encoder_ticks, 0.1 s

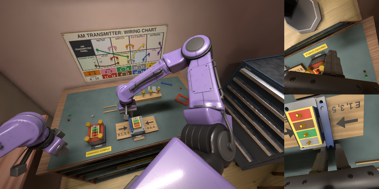R joints 127 48 31 119 -64 -64 103, 427 -245 67, 0 -1 -100, 49 87 -1, 22. L joints 104 37 77 114 -52 -98 38, 430 88 162, 0 0 -100, 91 41 0, 0. Torso joints 764. Base. Head -43 48. Camera 108 -54 663, 49 -46 -74, -68 -73 0
3494,2597,2406,3407,1322,1319,3215,22,3231,2473,2920,3341,1456,938,2485,0,764,0,0,2048,1556,2593

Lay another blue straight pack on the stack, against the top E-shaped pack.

3486,2598,2409,3388,1330,1319,3195,22,3231,2473,2920,3341,1456,938,2485,0,764,0,0,2048,1556,2593
